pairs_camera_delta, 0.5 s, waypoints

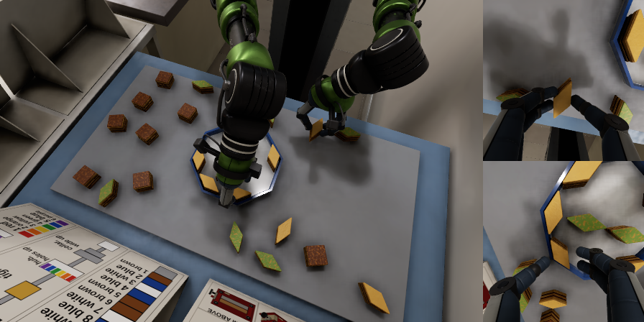R -9 55 546, 0 45 89, 41 -81 41, 39, tips 0 -29 145, 12 27 147, -12 28 147. L 186 -84 625, 0 44 90, -97 -20 10, 20, tips 0 18 145, 12 -17 146, -12 -21 146. Base. Camera 587, 0 -44 -90

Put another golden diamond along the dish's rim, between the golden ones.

R: position x=-44 y=-124 z=+45 rotation rx=+0.3 ry=+0.6 rz=+2.3 grip=+1 thumb thumb_x=+0 thumb_y=+0 thumb_z=+0 index index_x=+0 index_y=+0 index_z=+0 middle middle_x=+0 middle_y=+0 middle_z=+0 | L: position x=-20 y=-11 z=-22 rotation rx=+0.1 ry=+0.5 rz=+0.9 grip=-15 thumb thumb_x=+0 thumb_y=-3 thumb_z=-1 index index_x=+0 index_y=+2 index_z=-1 middle middle_x=+0 middle_y=+2 middle_z=+0 | base forward=+0 left=+0 turn_left=+0.0
